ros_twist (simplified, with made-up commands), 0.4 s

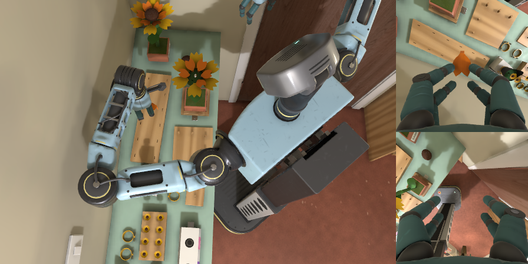R 398 -245 354, 1 0 -100, -1 -100 0, 74, tips 19 -45 131, 19 45 131, -19 45 131, -19 -45 131. L 393 247 247, -1 -2 -100, -94 34 0, 24, tips 19 19 131, 19 -20 131, -19 -19 131, -19 18 131. Base. Camera -39 364 1284, 23 -19 -95, -63 -78 0

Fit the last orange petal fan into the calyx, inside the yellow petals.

right_twist: {linear: {x: 0.001, y: -0.001, z: 0.000}, angular: {x: 0.00, y: 0.00, z: 0.00}}
right_gripper: {position: 0.075}
right_thumb: {thumb_x: 0.000, thumb_y: 0.000, thumb_z: 0.000}
right_index: {index_x: 0.000, index_y: 0.000, index_z: 0.000}
right_middle: {middle_x: 0.000, middle_y: 0.000, middle_z: 0.000}
right_ring: {ring_x: 0.000, ring_y: 0.000, ring_z: 0.000}
left_twist: {linear: {x: -0.013, y: -0.203, z: 0.132}, angular: {x: 0.04, y: -0.01, z: 0.81}}
left_gripper: {position: 0.009}
left_thumb: {thumb_x: 0.000, thumb_y: 0.000, thumb_z: 0.000}
left_index: {index_x: 0.000, index_y: 0.000, index_z: 0.000}
left_middle: {middle_x: 0.000, middle_y: 0.000, middle_z: 0.000}
left_ring: {ring_x: 0.000, ring_y: 0.000, ring_z: 0.000}
cmd_vel: {linear: {x: 0.000, y: 0.000}, angular: {z: 0.000}}
